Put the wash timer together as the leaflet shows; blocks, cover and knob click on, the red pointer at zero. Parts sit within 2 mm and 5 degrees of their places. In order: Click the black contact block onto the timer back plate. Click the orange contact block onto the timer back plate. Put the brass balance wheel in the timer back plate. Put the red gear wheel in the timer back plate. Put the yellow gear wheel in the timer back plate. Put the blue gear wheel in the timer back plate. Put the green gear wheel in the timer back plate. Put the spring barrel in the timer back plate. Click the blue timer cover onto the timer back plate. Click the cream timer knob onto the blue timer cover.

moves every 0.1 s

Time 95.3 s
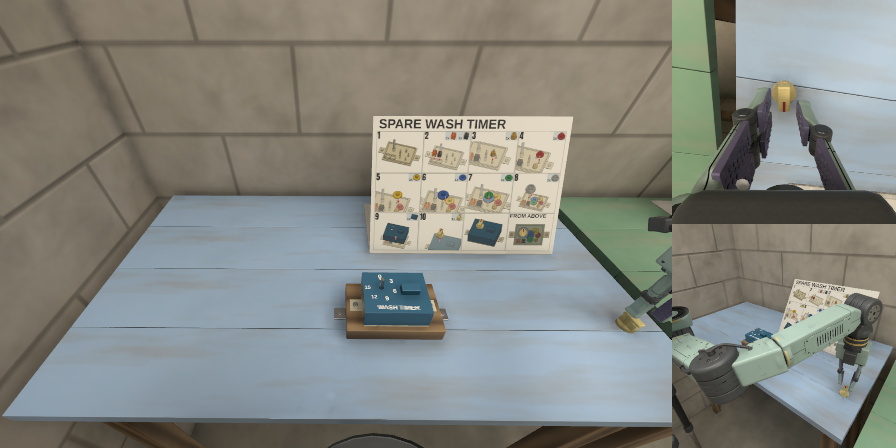C540 R630602315500600500401500486025e591558235

R500517499
R500515500
R499511500
R500507500
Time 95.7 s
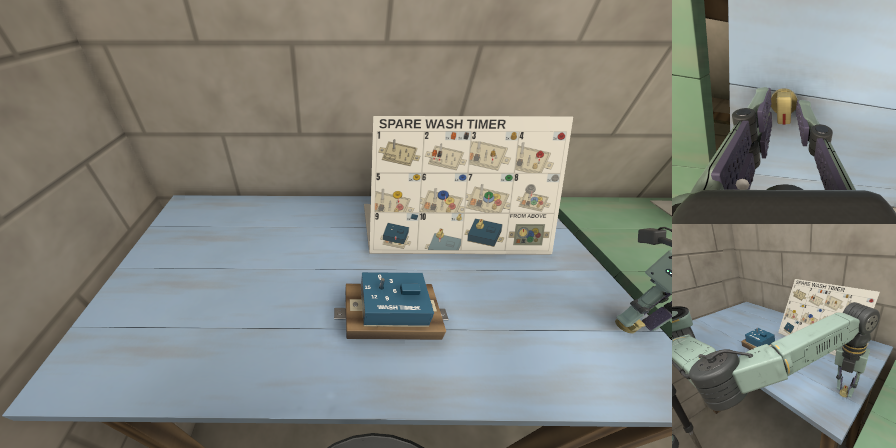C540 R630608314500600500401500485025e591561234

hold
hold
hold
R500500501500500500475
hold
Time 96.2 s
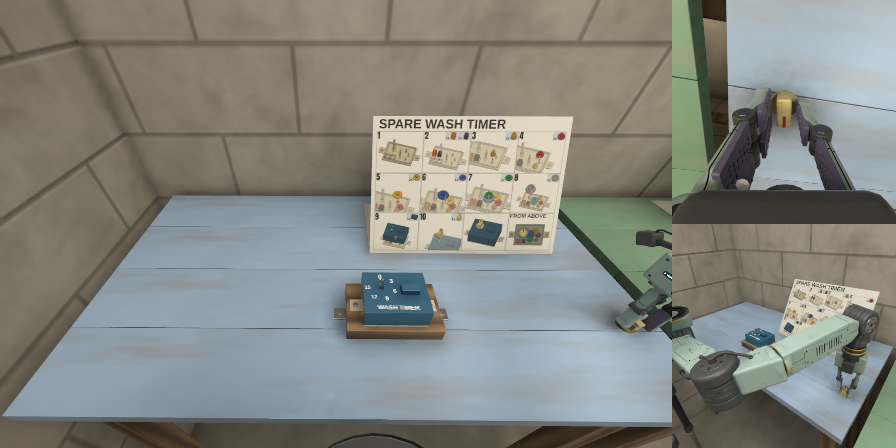C540 R630609315500600500401500485025e591561234

R500500500
hold
hold
hold
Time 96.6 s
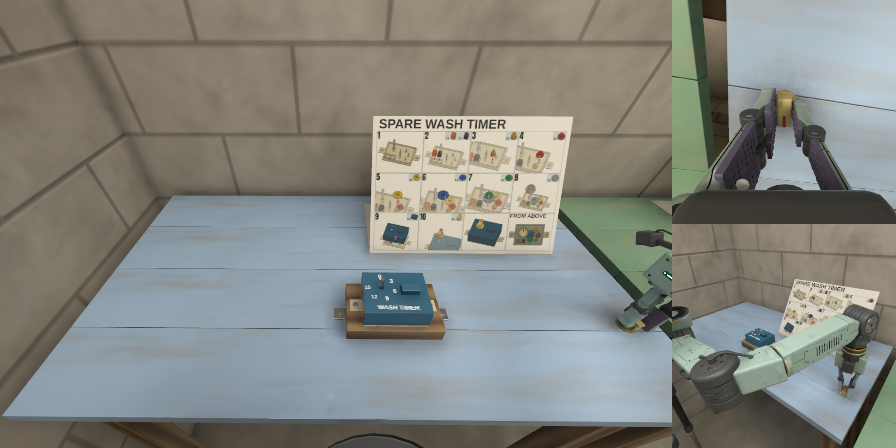C540 R630609315500600500401500485014e591561234

hold
hold
hold
hold
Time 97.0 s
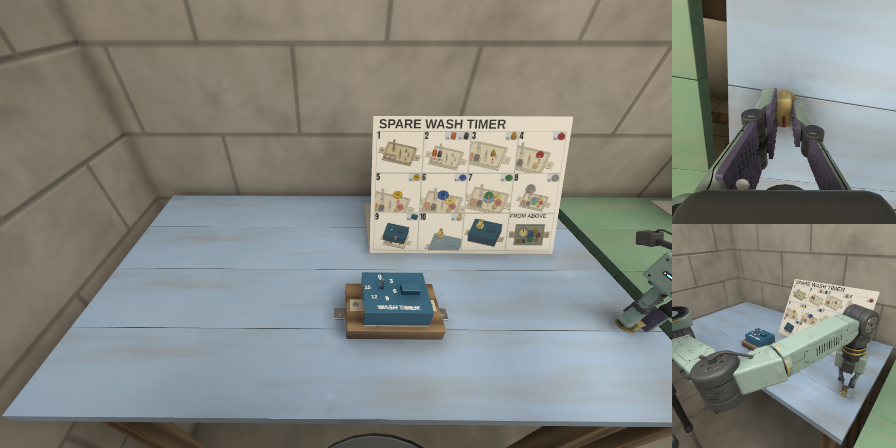C540 R630609315500600500401500485014e591561234

hold
hold
R497488500
R492475501
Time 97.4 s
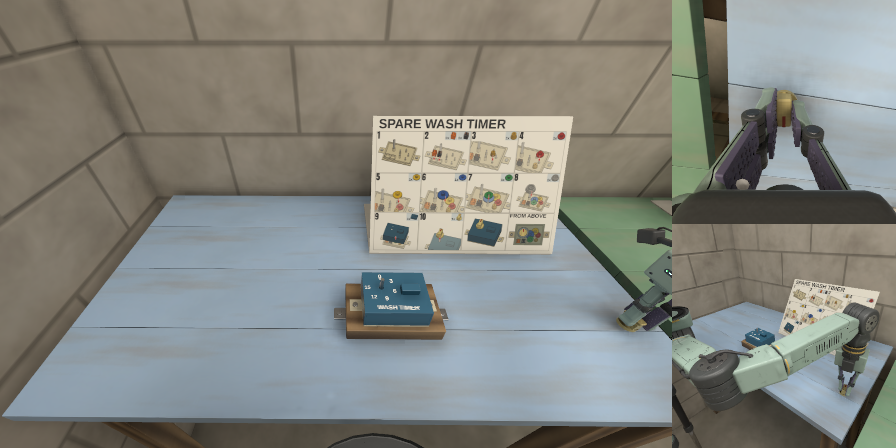C540 R629606315500600500401500485013e591561234

R480465501
R467464502500501500500
R457468503500502500500
R451473503500502500500
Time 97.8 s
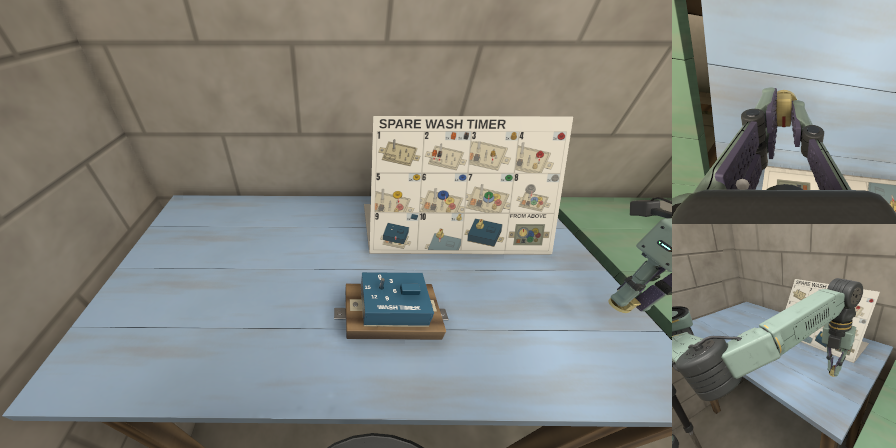C540 R615592316501600501401501487013e589553232

R449480503500502501500
R446484504500503501500
R445487504499503501500
R444488504499503501500
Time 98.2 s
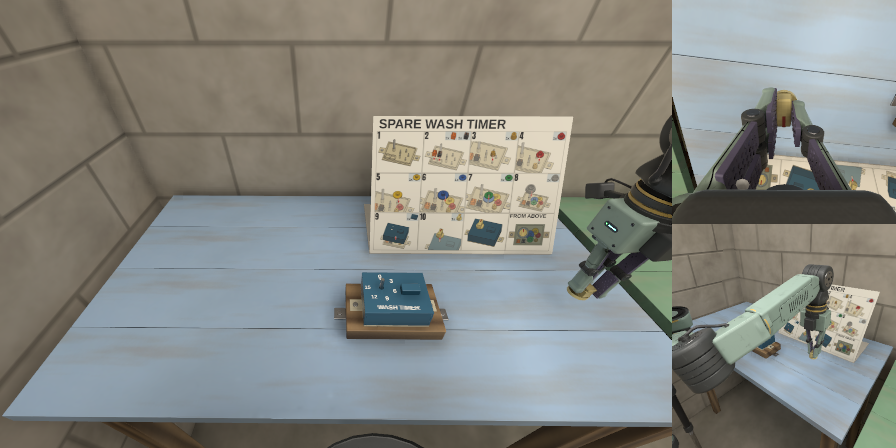C540 R593586317501600500400501490013e587548229

R444490504
R445492504500502502500
R444493504500502502500
R444494504500503501500
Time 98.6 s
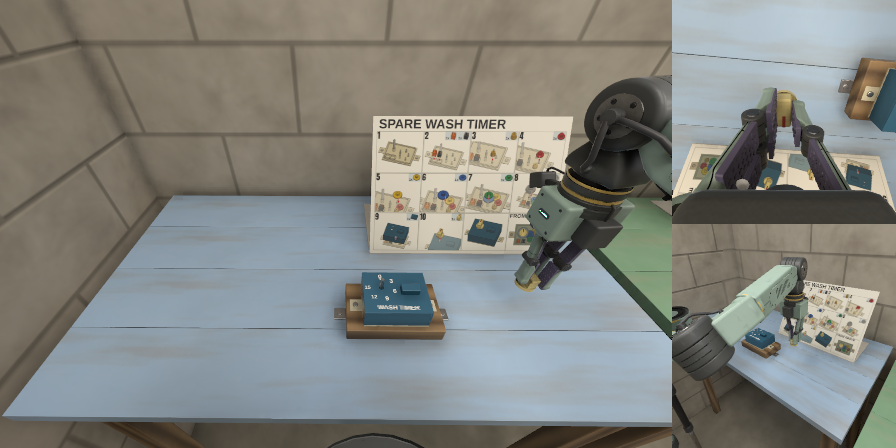C540 R571582319501600500400501493013e585542231

R444495504500503501500
R445496504500503501500
R444497504e499495521
R443499504500502501500e502501528
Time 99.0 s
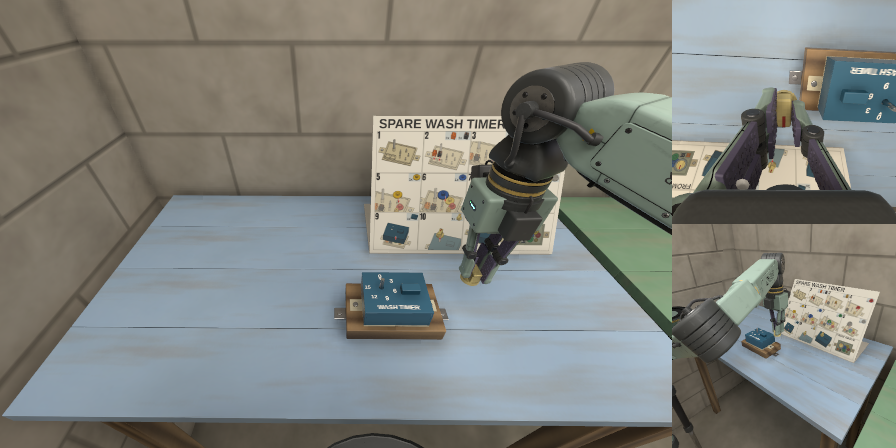C540 R548581320501600500400501497013e583537238

R443500504500502501500e500499531
R445500504500503501500e500501536
R445502504e497499537
R450504504500502501500e496501538
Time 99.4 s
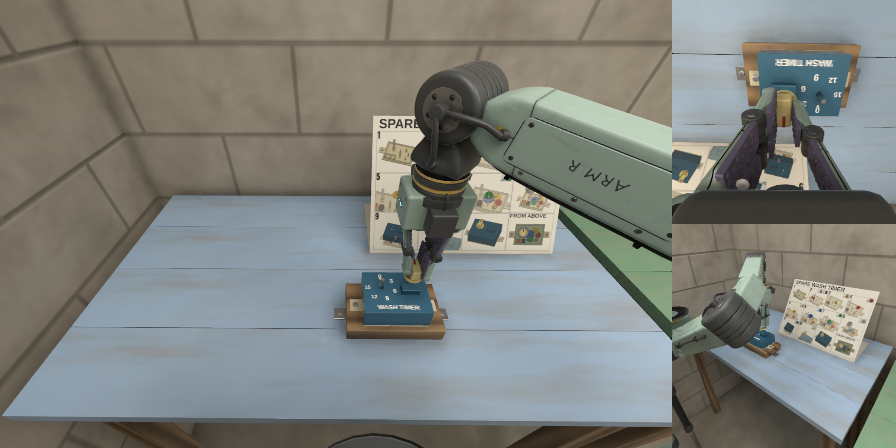C540 R526581322501600500400501500013e583537252

R462506503e497505533
R474506502e499507525
R487504501
hold
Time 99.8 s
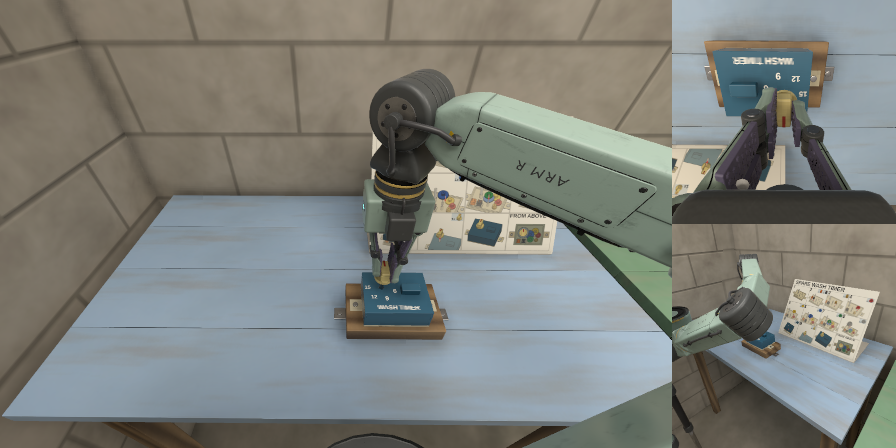C540 R516583322500600500400500501013e582538262

R500500500
hold
hold
R500502500
R500504501
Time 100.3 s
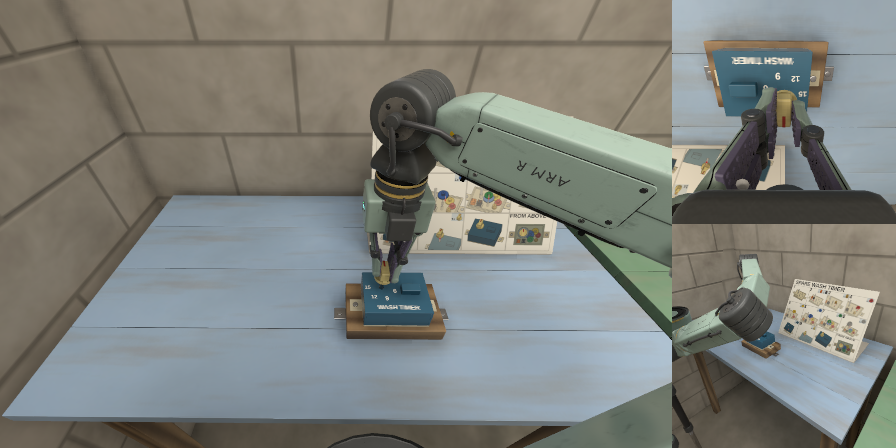C540 R516583323500600500400500501013e582538262

R500505501
R500506500
R500510500
R500514500
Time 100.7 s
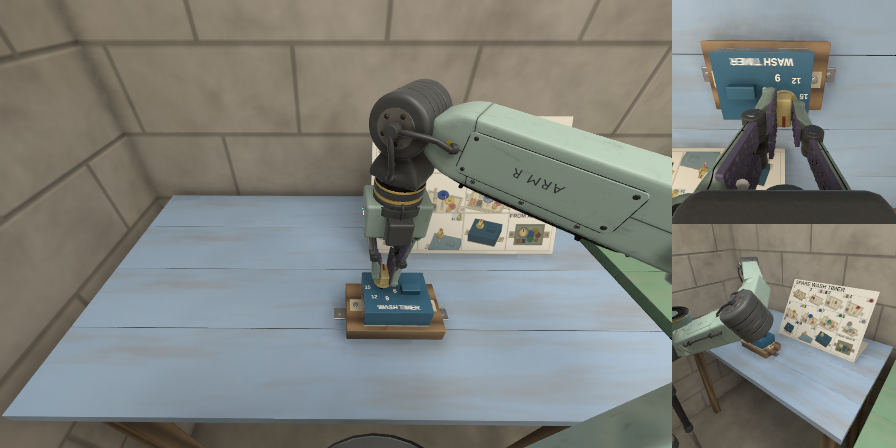C540 R516586323500600500400500501013e582539262

R500513500
R500509500
R500508500
R500510500
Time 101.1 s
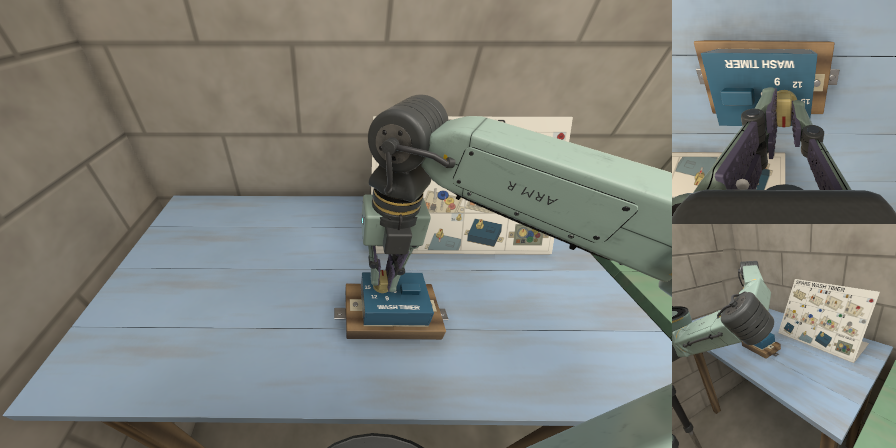C540 R516590323500600501400500501013e583540263

R500510500500500500500
R500509500
R500504500
R500499500
R500498500
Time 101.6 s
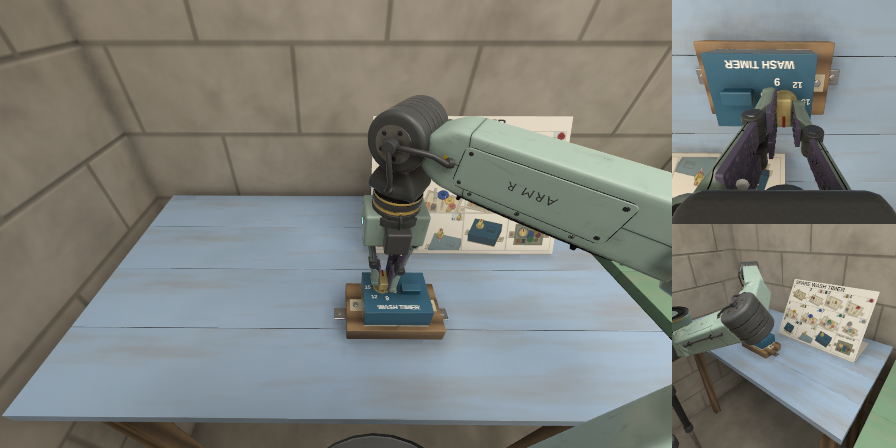C540 R516589323500600500400500501013e583540262

hold
hold
R500499500500500500510
R500500500500500500508
hold
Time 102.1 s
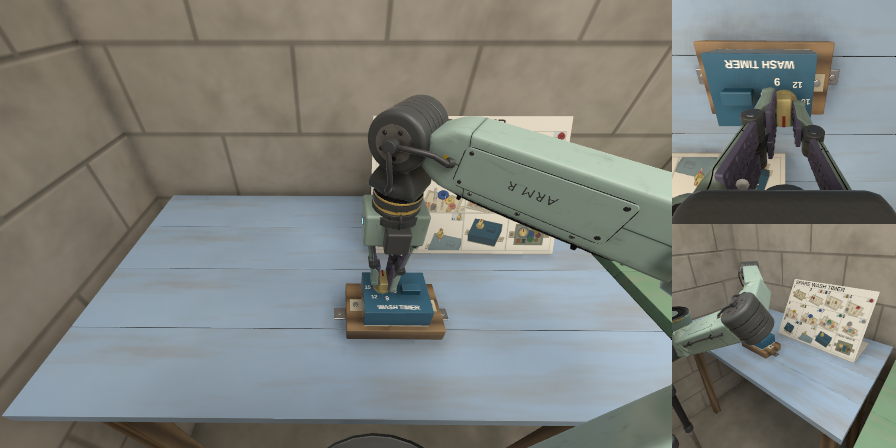C540 R516589323500600500400500501017e583540262

hold
hold
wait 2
R500491500
R500481500500500500539
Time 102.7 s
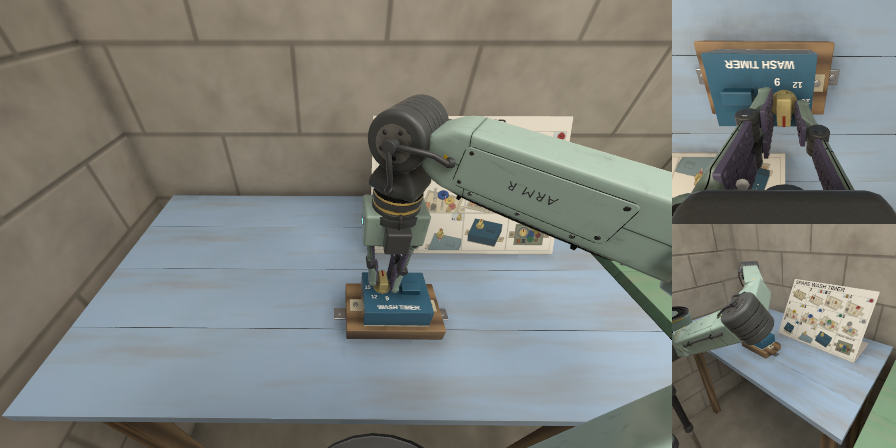C540 R516589323500600500400500501022e583540262

R500467500
R500458500
R500455500
R500458500
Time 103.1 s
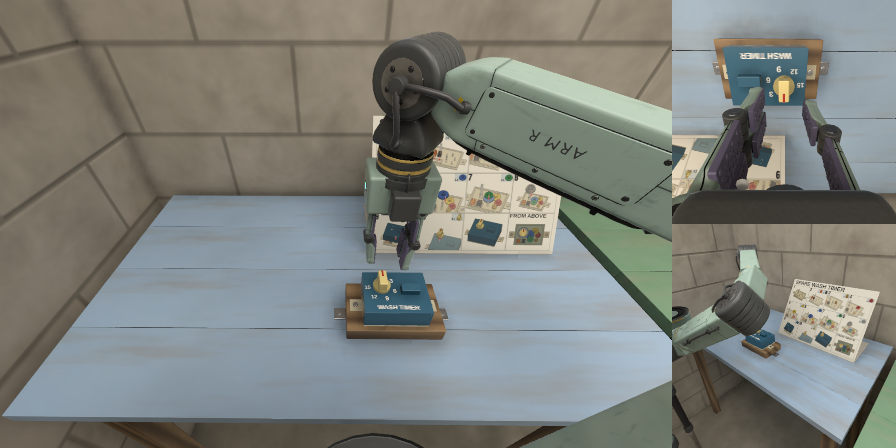C540 R516573323500600501400500501042e580534261

R500471500
R500484501
R500494501
hold
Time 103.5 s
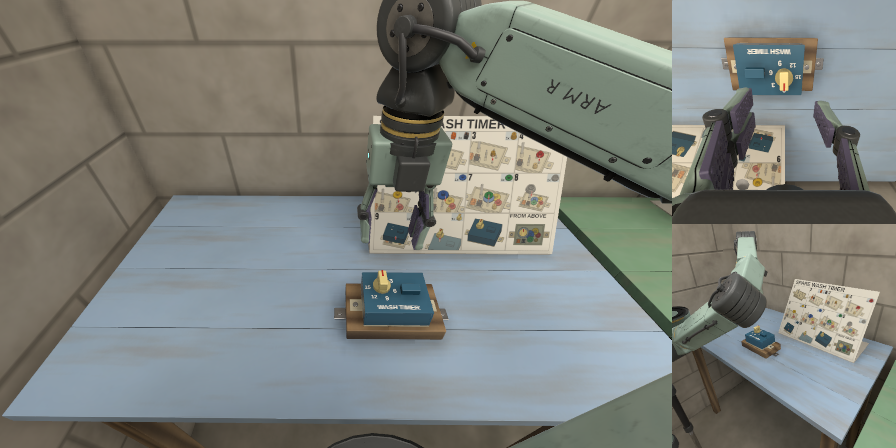C540 R516565323500600500400500501061e578530262

hold
hold
hold
hold
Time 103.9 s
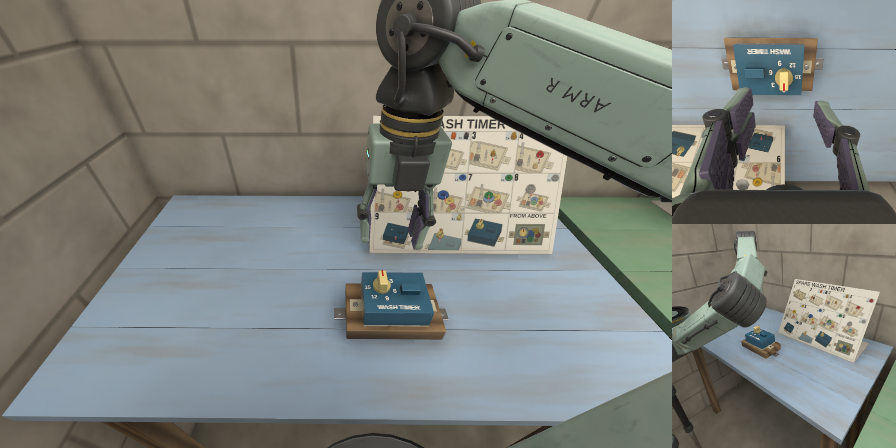C540 R516564323500600500400500501061e578530262

hold
hold
hold
hold
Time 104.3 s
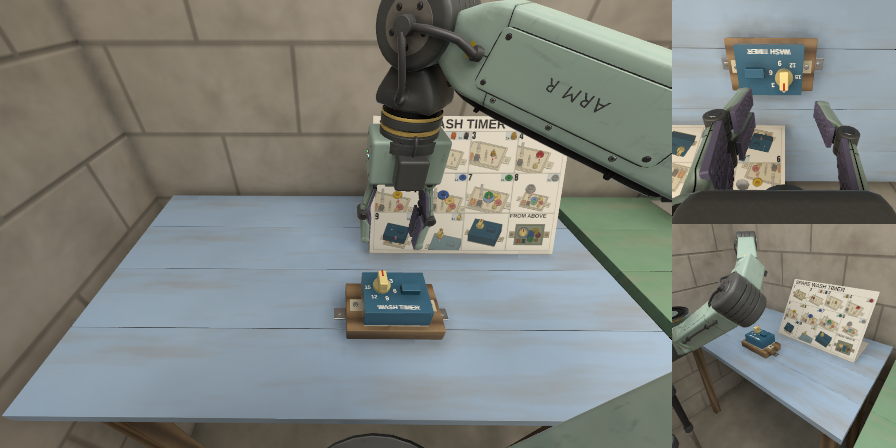C540 R516565323500600500400500501061e578530262

done
